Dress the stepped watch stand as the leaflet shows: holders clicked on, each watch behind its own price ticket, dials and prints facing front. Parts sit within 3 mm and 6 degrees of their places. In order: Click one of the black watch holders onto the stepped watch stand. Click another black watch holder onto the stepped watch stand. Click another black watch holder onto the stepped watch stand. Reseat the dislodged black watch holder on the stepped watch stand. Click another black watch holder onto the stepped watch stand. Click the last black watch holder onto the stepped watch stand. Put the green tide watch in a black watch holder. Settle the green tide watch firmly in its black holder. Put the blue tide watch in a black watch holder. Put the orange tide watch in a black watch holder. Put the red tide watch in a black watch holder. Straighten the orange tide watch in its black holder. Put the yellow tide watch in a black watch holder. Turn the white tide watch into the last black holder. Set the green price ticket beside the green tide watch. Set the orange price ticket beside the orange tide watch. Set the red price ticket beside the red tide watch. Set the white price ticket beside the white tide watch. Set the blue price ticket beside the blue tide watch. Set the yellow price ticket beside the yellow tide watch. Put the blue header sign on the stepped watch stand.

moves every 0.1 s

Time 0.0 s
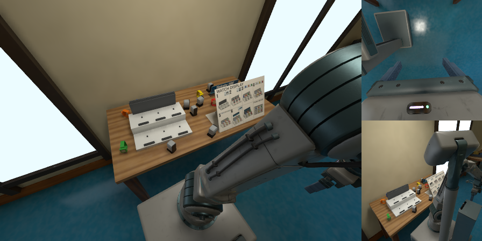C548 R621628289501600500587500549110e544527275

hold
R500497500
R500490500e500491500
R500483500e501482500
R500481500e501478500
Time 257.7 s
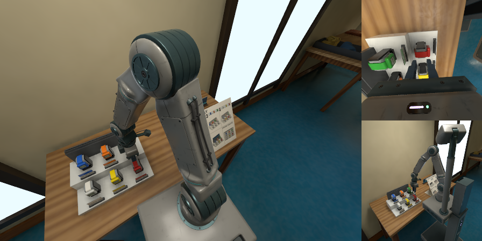C548 R439658327491599495553500415026e492531304

R536490554
R536490555
R536491555501500499500
R536491554e516503516
R536493554501499498500e515505519
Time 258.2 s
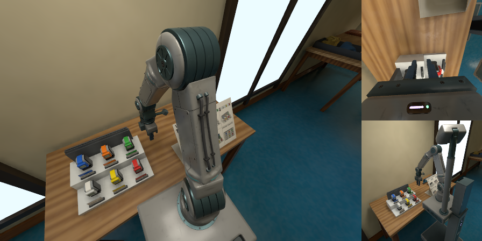C548 R457653355492600496553501415026e501531310

R536495555501499498500e514508522
R535500554
R535505554501500499500
R536510554501500499500
R536512554501499498500
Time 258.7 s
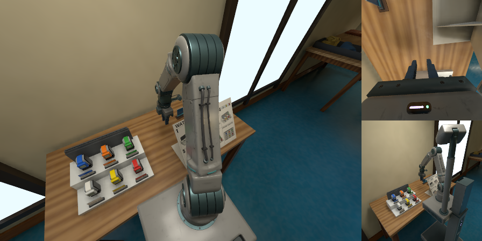C548 R475655383495600497554500416026e507537324

R536513554
R535514553
R535514553501500499500
R535514554502499499500e515528533
R535514554502499498500e516531533
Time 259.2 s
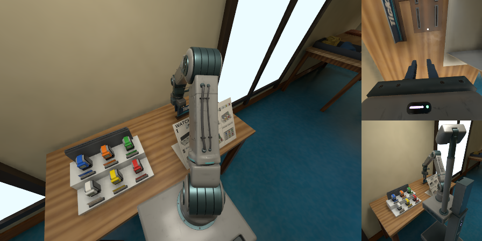C548 R493662411497600498555500417026e513550342

R536514554
R535514554501500499500
R535513554501500499500
R535513553
R534513552502499499500
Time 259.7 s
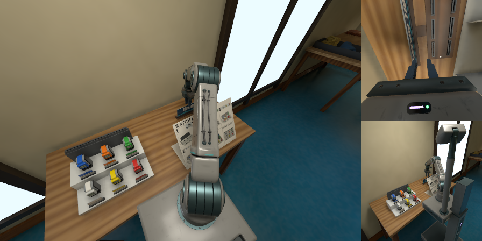C548 R510669438499600499556500417026e519571358

R530512546
R524510538501500499500
R516507526501500499500
R509504516
hold
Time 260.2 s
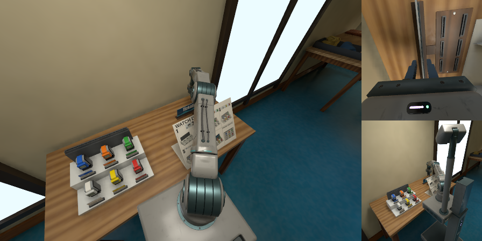C548 R520673453500600500556500417026e522593367

R501500502
hold
hold
hold
R500507499
R500515499
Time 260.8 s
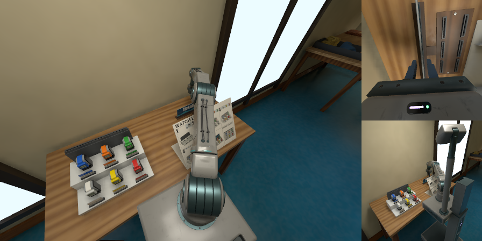C548 R520675453500600500556500417026e522594368

R500522499
R500523500
R500520500
R500517500
R500511500
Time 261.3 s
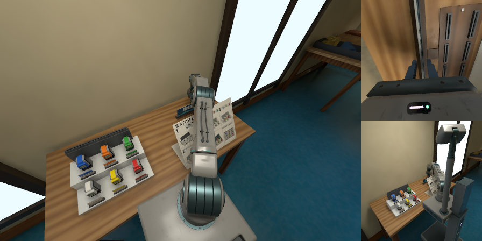C548 R520685453500600500556500417026e521599369

R500506500
R500502500
hold
hold
R500500500500500500474
